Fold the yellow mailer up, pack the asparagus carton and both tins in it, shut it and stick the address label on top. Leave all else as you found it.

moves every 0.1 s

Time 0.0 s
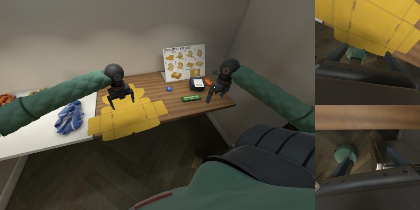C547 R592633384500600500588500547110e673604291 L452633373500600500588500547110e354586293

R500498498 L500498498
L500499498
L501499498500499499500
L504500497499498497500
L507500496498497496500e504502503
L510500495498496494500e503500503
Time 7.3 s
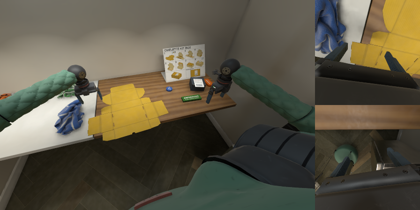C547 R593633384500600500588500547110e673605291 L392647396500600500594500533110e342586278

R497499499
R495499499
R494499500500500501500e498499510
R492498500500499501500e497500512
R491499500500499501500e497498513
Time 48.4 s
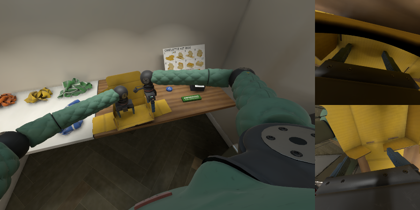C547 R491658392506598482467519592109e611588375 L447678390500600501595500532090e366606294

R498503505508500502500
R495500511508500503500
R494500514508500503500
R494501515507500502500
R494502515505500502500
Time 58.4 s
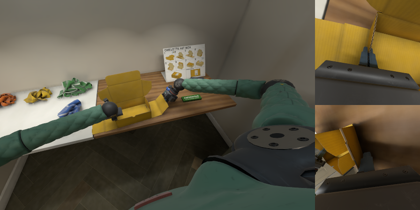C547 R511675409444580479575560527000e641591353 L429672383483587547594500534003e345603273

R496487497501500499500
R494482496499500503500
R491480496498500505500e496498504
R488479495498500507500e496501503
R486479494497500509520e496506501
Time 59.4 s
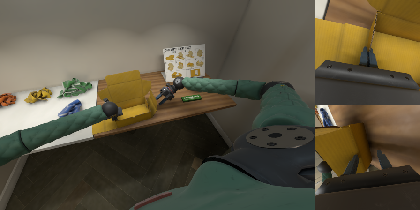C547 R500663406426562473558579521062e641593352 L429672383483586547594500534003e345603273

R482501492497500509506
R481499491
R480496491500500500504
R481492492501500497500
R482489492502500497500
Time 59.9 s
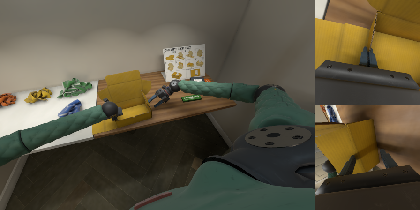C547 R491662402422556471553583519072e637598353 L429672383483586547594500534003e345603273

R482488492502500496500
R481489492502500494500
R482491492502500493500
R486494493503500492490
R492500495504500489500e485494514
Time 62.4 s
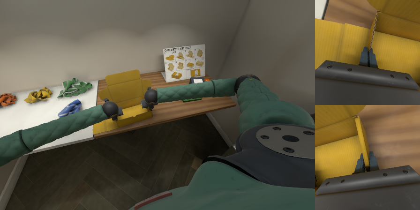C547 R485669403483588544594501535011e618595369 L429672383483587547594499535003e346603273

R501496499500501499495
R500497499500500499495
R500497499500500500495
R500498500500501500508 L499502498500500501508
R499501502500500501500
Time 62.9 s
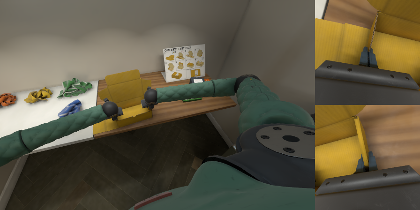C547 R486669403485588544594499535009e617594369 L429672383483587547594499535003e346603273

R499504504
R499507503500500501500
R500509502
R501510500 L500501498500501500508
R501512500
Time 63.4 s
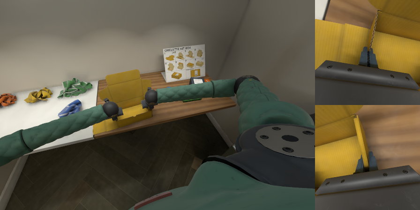C547 R485672404482588544593501536010e617596369 L429672383482586547594501535004e346603274

R501511500 L500501499
R501510499
R501509499
R501509499
R501510500501501499508
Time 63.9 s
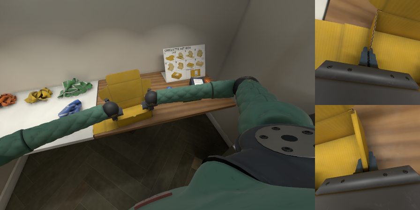C547 R485674405483589543593501536010e617597369 L429672383482587547594501535003e346603274

R501511500
hold
hold
hold
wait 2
R501504501502501501490 L500501499501501499490
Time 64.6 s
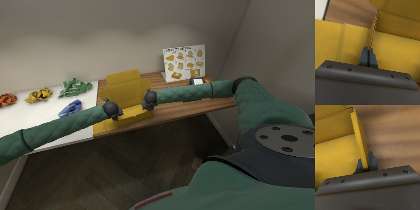C547 R485675405484589542593500536010e616597369 L429672384482587547594501535003e347603275

R501500501 L500501499501501499523
R501499500
L499499498500500500500
R500499499
L501494496
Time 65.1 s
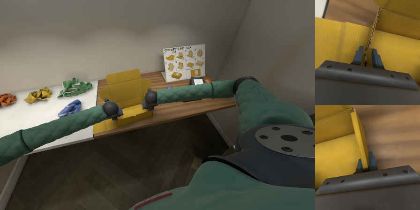C547 R485674404484589543594500535009e617597368 L429673382482587546594500535026e346603273

L504480488
R499499499 L506463479e492487498
Re495500503 L504455475499500499500e488480496
L497459475497500499494e487480494
R500499499501500500500 L477475480491500497500e483481486
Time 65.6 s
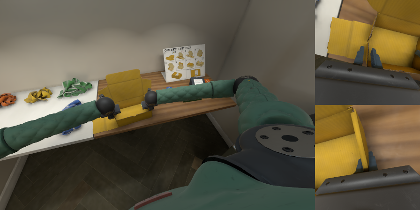C547 R485674404483589543594500535009e617596368 L430655372484588544594500534020e341596270

L456494486486499495491e481484480
L445505490484499493500e481486477
L444510490483499493496
L447516490483499494500
L451523489484500494494
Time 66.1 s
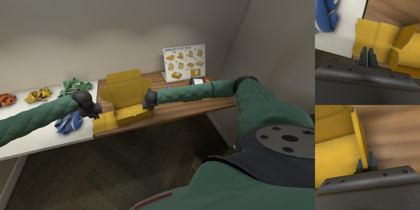C547 R486674404484589543594500535009e617596368 L403660368493598517593500536000e332589258

L454528488485500494500
L456528489485500495500e499504495
L472518492490500497500
hold
hold
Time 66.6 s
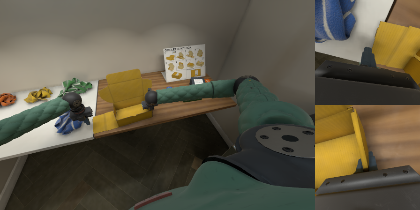C547 R486674404484589543594500535009e618596368 L389670364500600499593500536000e330590254

L500498499
L500501500
L500511503
L501521505501500500500
L501520503
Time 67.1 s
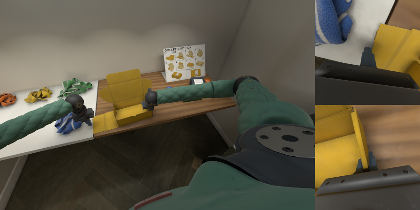C547 R486674404484589543594500535009e617596368 L389676366500600500593500536000e331593255

L502512500
L502504500
L503500499
L503499500
L502498500
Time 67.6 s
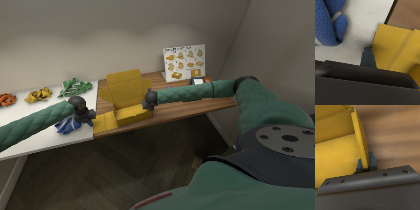C547 R486674404484589543594500535009e617596368 L390678366499600500593501536000e333595256

L502497500
L502495499
L502493499
L501491499501500499500
L502490500501500497500
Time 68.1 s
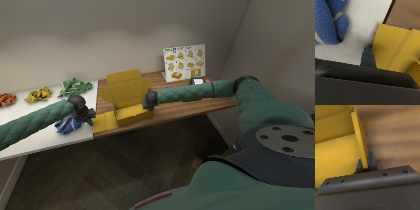C547 R486674404484589543594500535009e618596368 L390675366500600501593500536000e332594256

L502489500502500495500
L503488500503500492500e498500495
L504488500505500488500e496503489
L506487500507500483500e495508483
L507488500508500479500
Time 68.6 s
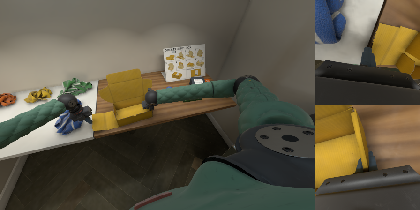C547 R486674404484589543594500535009e617596368 L392670367521598508591478535000e329594250

L509488502508500479500
L511490503508500480500
L514491504507500481500
L515494505507500481500
L517496505508500480500
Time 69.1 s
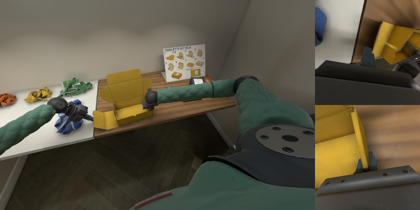C547 R486674404484589543594500535009e618596369 L398665370552583520577444530000e329602240

L515499505509499479500
L514504504508499480500e512529493
L513510503506500485500
L511514503502500495500
L512516503499500503500
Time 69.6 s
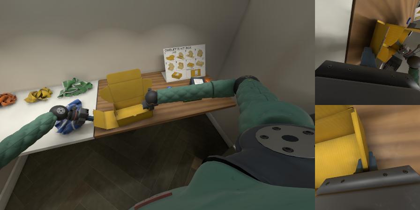C547 R486674405484589543594500535009e618596369 L404670372569567527563426524000e333613236

L508514502496500509500
L505511501495500513500
L503508500495500513500
L502504499496500511500
L502495499
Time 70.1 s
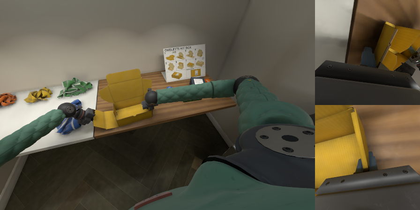C547 R486674404484589543594500535009e617596369 L406675373555581521575441529000e333609242

L504488500500500501500
L505483501501500497500
L507480502502500495500
L510479503503500493500e503502504
L512480503504500491520
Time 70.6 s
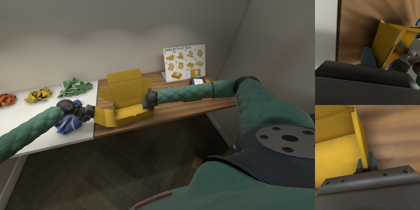C547 R486674404483589543594501535009e618596368 L410666374561576524571435527000e333608243

L513484503504500490500
L512490503504500489540
L513496503504500488528
L513498504505500488524
L516501505504500489500
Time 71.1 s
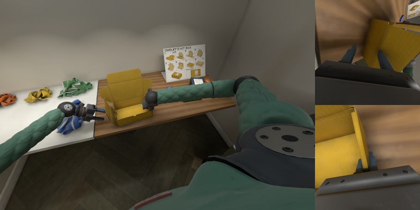C547 R486674404483589543594500535009e618596368 L417663377575560529556420522062e336616241

L518501506503500491506
L519498506502500496500
L519495505501500500504e507502516
L518491506500500502500e504495518
L518490506499500503500
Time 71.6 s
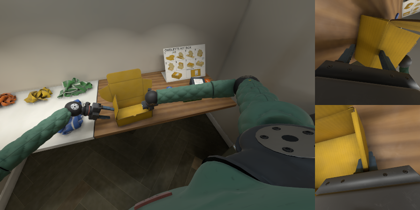C547 R486674404483589543594501535009e618596368 L426662380577557530553418521071e340619245

L518489505498500504503
L520489505498500506500
L519492505498500507497
L514495504497500508488
L507500501496500510500
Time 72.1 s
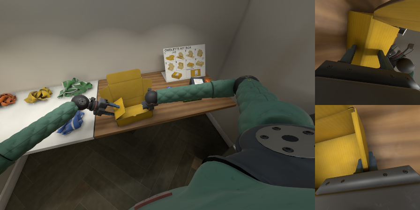C547 R486674404484589543594500535009e617596369 L434658383570566527562425524062e340614253

L502505499495500514492
R498499499 L500509498494501516500
L500511498493500516496
L499511499494499516500e506481527
L499510499496499517494
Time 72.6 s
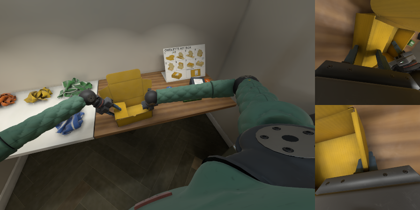C547 R486674404484589542594500535009e617596369 L434663383549585520579447531048e340604264

L498508500500497519500
L498509500504495520493
L497511500507494521495
L498513500508495521492
L497514500509496522494
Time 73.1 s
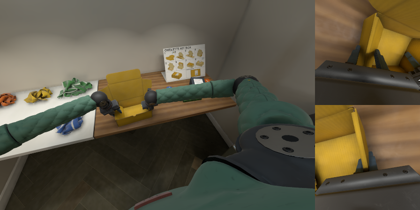C547 R486674404485589542594500535009e616596369 L433668384513594531591476535036e342597272

L496513501510497522486
L497511501510498521500
L496508500509498519491e513500517
L496503500506499513500
L495500499502500505490
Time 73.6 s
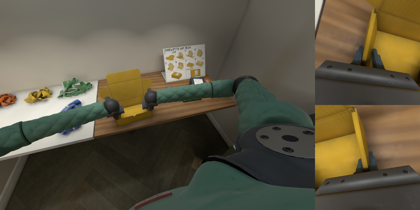C547 R485674404485589542594500535009e616596369 L431671385484588545594499535026e346595279

L494498498500500501490
L493496497500499501490
L494494497499499502490
L495494497499499502490
L496495498499499502490
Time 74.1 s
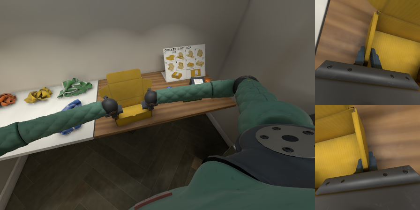C547 R485674404484589543594501535009e617596368 L430669384484588545593498536016e345594277

L497497498499500501491
L498498499499500501492
L498499499499499501494
L499498499499499501495
L499498499500499500495
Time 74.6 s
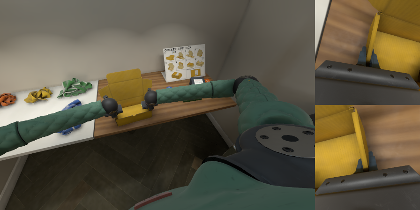C547 R485674404484589543594500535009e617596368 L429669384483588544594500535009e345594277

L499499499500499500495
hold
L500498498
L500498499500499499508
L499501501500500499500
L499505502499501499500
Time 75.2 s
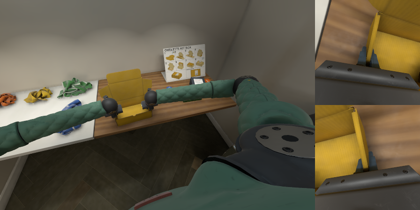C547 R485674404484589543594500534009e617596368 L429669384484588545594499535009e345594277

L499508501
L499510500500500500508
L499512500
L499511499
L499510499e504504503
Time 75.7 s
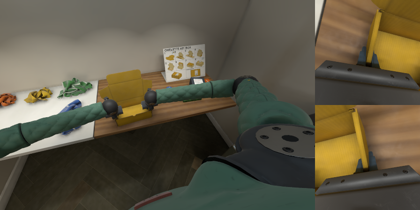C547 R485674404485589542594500534009e616596369 L429673385485588544594499534010e346596277

L499510499
L499508499
L499509498
L499510499
L499511499
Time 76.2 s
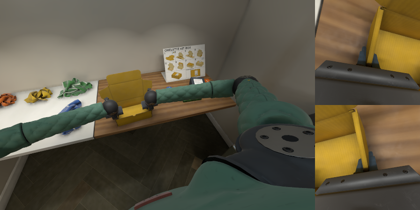C547 R485675405485589542594500534009e616596369 L429675385485589543594500534010e346596278

hold
hold
hold
hold
L499504500502500501490
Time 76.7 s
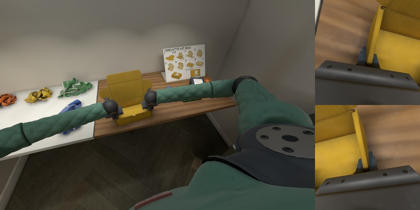C547 R485674405485589542594500534009e616596369 L429675385485589542594500534010e346597279

R499499499502499501517 L499500500
L499499500
hold
hold
R501496497
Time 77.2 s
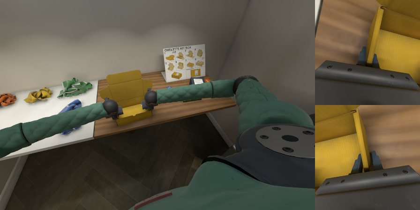C547 R485674404484589543594500535026e617596369 L429674385485589543594500534009e347596278

R504479489
R507458480502499500505
R507444476502497499500e510478502
R505440478503493496506e506475505
R500438487507483491500e500474508
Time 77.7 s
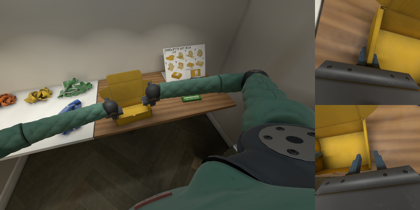C547 R488651395483588545591495542037e622588368 L429674385485589543594500534009e346597278

R495438494510475487505e495472511 L499500498501500500500
R493435498512470484500
R491434499513469484506
R487437501513467482500
R482442506513465480504e482468515
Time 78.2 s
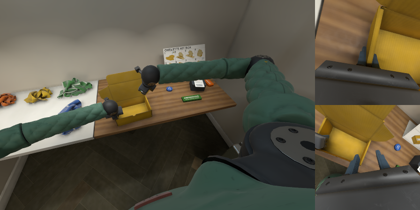C547 R483618395480582554548460578052e621572373 L429674385485589543594499534009e346596278

R471452515513463478500
R463464524513463476504
R457475532512464476500
R458484535511468478494
R469502534507480486500e468492513
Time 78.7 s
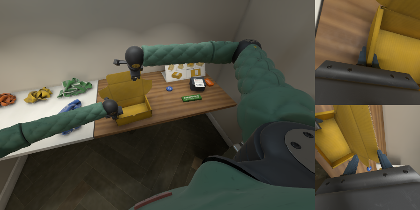C547 R464604410478579557476438575055e604559383 L429674385485589543594500534009e347596277

R483516527503492495468
R496516511
R503511492500500500470
R506507482502500501500
R507508480506501502500
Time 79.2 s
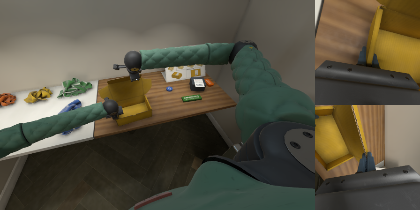C547 R463610412477578558473437573002e601560383 L429674385484589543594500535009e347596278

R506507483516501506500
R504509487526500509500
R503511491531500511500
R502512493532501511500e498532496
R501513495532501511500e494532497
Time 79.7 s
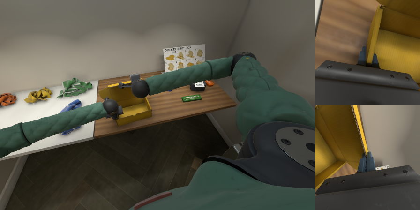C547 R465615407466536587487407534002e605572381 L429675385485590542594500534009e347596278

R501513495529501510524e491532497 L499499499503501500517
R501509496519501506500
R500503497
L500499499503500501500
hold
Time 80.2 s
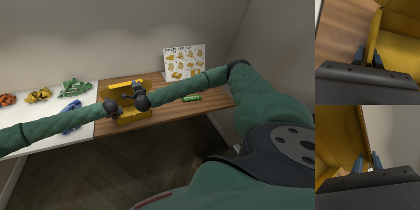C547 R465618406465513593495401512027e604580380 L429674385485589543594500534026e347596278

hold
R500499497498500499507
R503491489487500495500e507505496
R507482480475500491509e513510492
R521483479468500489500e522500490
